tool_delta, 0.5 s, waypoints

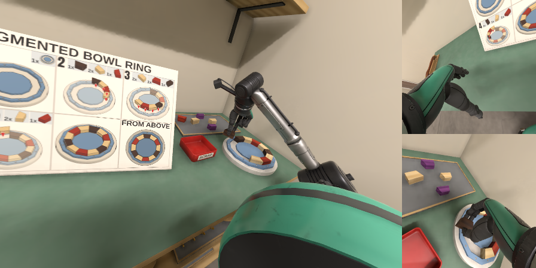R 187 227 499, -1 100 0, 50 0 86, 22, tips 15 27 124, 24 63 125, 7 65 125, -10 42 57, -21 41 52. L -321 191 -25, 0 100 0, 78 0 -63, 96, tips 15 12 123, 21 -106 124, 4 -106 125, -13 -107 122, -28 -104 102. Base. Head -52 18. Camera 315, 12 48 87, 97 -25 0

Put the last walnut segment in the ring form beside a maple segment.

R409463509500499510486t501508498i499496499m500497499r500500499l500501499 L501501500500500500500 B500500500
